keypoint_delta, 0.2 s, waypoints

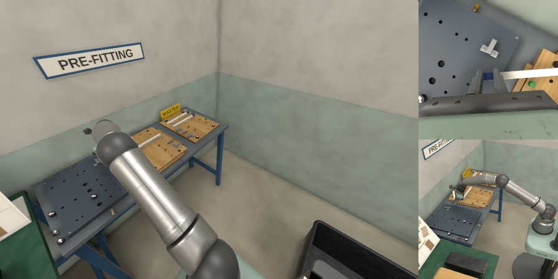R -565 610 596, -45 89 6, 11 -1 99, 21. Base. Camera 675, 0 63 77, 100 0 0

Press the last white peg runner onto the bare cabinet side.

R513504538496496547500496505 B500500500
